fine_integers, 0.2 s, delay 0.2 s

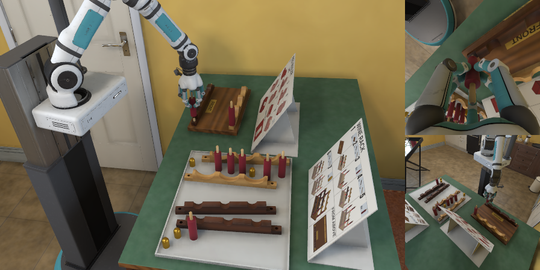R 368 381 137, 0 -1 -100, 99 13 0, 22, tips 0 -18 146, 18 -6 146, 11 15 146, -11 15 146, -18 -6 146. Base. Camera 1023 -928 1043, -34 73 -60, 92 38 -7
36773,38076,13715,20677,23606,-99,2155,0,-1811,14595,1759,-563,14564,1125,1540,14607,-1126,1548,14620,-1766,-578,14629,0,0,0

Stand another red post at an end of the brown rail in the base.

36831,38136,11985,20674,23605,-82,678,0,-103,13596,-449,136,13157,-373,-468,13100,285,-558,13017,641,221,13025,1,0,0
